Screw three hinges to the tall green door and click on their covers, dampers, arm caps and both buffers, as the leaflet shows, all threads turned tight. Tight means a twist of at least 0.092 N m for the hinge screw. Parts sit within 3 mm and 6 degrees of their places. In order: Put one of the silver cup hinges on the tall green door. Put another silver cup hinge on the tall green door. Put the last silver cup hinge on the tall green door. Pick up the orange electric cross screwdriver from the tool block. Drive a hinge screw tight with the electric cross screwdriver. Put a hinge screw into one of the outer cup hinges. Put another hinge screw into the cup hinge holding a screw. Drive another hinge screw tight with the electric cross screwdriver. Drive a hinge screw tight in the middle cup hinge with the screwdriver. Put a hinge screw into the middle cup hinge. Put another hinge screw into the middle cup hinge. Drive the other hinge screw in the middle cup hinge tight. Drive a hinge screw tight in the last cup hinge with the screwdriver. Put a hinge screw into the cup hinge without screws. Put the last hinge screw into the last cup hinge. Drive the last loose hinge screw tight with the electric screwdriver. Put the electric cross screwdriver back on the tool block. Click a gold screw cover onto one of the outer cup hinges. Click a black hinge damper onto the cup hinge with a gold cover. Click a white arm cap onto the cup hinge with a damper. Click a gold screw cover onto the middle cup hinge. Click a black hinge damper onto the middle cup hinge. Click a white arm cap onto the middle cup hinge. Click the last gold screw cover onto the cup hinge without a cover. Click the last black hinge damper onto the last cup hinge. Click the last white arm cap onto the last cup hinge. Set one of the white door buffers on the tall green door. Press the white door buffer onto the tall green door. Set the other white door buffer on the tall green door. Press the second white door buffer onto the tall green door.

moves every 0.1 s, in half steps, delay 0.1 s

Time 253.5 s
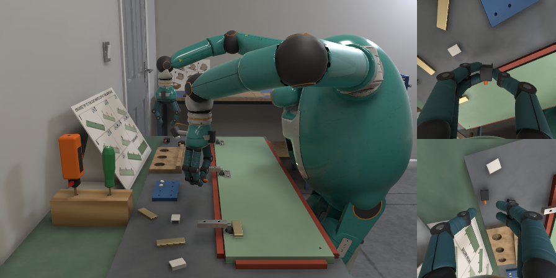C516 R454587622500600500599500484034t500474645i512525647m488525647e523507641 L495589467499600500544500590015t500516645i512484646m488484646e543511412

L550502409499462498500
L547500408499462498500
L547502413499464498500
L541508421500468500500
L531516444500478500500
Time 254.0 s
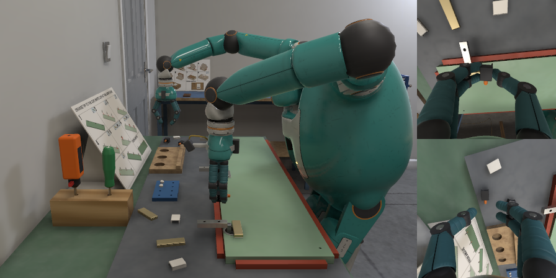C516 R454587622500600500599500484034t500474645i512525647m488525647e523506641 L508589441500600500509500600015t500516645i512484646m488484646e565505401

L516520469500488500500
L506514487
hold
L500500500498500501500
hold
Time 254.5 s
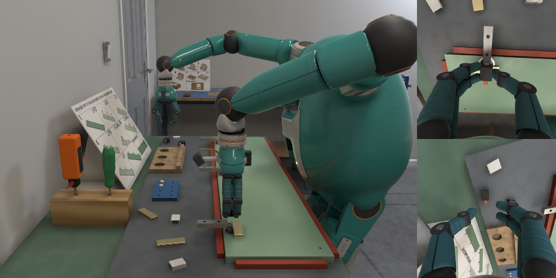C516 R454587622500600500599500484034t500474645i512525647m488525647e523506641 L512593433500600500498500600015t500516645i512484646m488484646e572504399

hold
L484504502
L470510500497500499500
L470516500496500500500
L477520500
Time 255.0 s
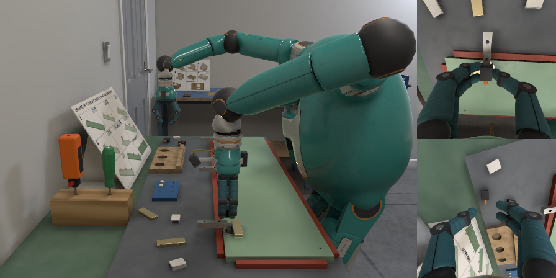C516 R454587622500600500599500484034t500474645i512525647m488525647e523506641 L509594433500600499498501600015t500516645i512484646m488484646e569506400

L487518500498500501500
L496514500
L500514500
L502514499
L500518500
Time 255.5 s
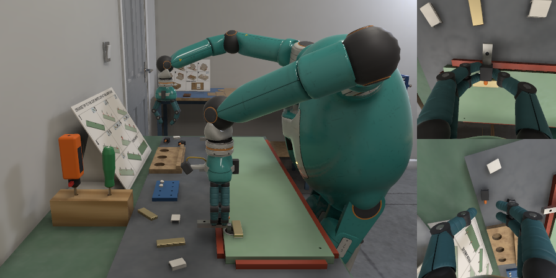C516 R454587622500600500599500484034t500474645i512525647m488525647e523506641 L506598433500600497498503600015t500516645i512484646m488484646e565508400

L500522500
L500522500
L500518500
L500510500
L499502498
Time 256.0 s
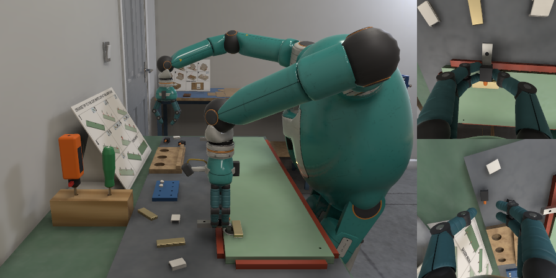C516 R455587623500600499599500484034t500474645i512525647m488525647e523507641 L506599433499600497498503600015t500515644i512483646m488484646e564509400

L500498500
L500494500
hold
hold
hold
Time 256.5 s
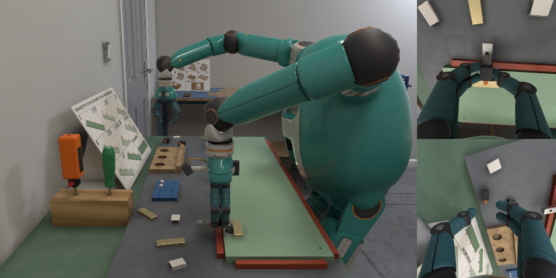C516 R454587622500600500599500484034t500474645i512525647m488525647e523506641 L506598433500600497498503600015t500516645i512484646m488484646e565509400

hold
Lt500479490i500517493m500517493
Lt500492497i500506498m500506498
Lt500501500i500499500m500499500
Lt500502500i500498500m500498500
Lt500503500i500497500m500497500
Lt500503500i500497500m500497500
